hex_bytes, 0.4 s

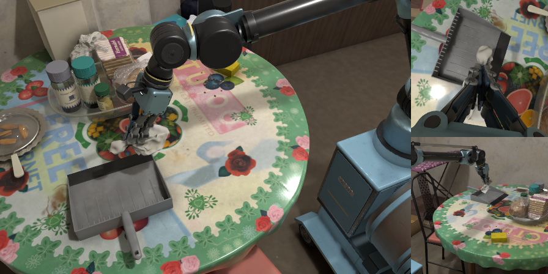R -174 663 596, -38 90 -21, -49 -1 87, 2. Camera 832, 0 75 67, 100 0 0

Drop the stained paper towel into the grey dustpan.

A526FDB3986C84570FFFF
